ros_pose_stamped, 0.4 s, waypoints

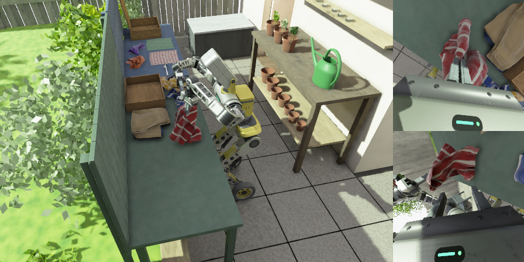R 344 -113 1012, 1 88 -47, 0 -47 -88, 60. L 362 171 1053, 20 -1 -98, 49 -87 11, 3. Base. Camera 575 1535 2112, -14 -73 -66, -98 22 -3
right_pose: {position: {x: 0.3435, y: -0.1127, z: 1.0124}, orientation: {x: -0.856, y: 0.005, z: -0.005, w: 0.517}}
right_gripper: {position: 0.0600}
left_pose: {position: {x: 0.3622, y: 0.1708, z: 1.0534}, orientation: {x: 0.961, y: 0.255, z: 0.099, w: 0.029}}
left_gripper: {position: 0.0029}
base: {forward: 0.0000, left: 0.0000, turn_left: 0.000}

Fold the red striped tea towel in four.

right_pose: {position: {x: 0.3431, y: -0.1146, z: 1.0144}, orientation: {x: -0.858, y: 0.002, z: 0.001, w: 0.513}}
left_pose: {position: {x: 0.3637, y: 0.1869, z: 1.0814}, orientation: {x: 0.958, y: 0.254, z: 0.129, w: 0.036}}
left_gripper: {position: 0.0052}
